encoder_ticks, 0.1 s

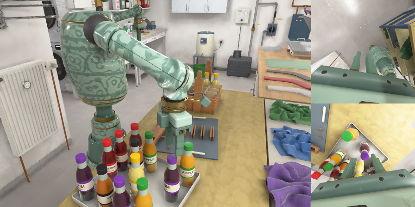R joints 62 118 -92 68 -86 81 -79, 69 -771 1060, 0 0 -100, -1 -100 0, 47. L joints 88 78 -70 94 138 -131 65, 414 494 1160, 0 0 -100, 3 -100 0, 16. Torso joints 417. Base. Camera -180 -1239 1440, 35 84 -42, 92 -39 -2
2752,3396,997,2820,1069,2970,1153,47,3045,2934,1254,3114,3613,554,2787,16,417,0,0,2048

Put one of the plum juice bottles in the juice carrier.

2748,3390,991,2799,1072,2973,1140,47,3045,2934,1254,3114,3612,555,2787,16,417,0,0,2048
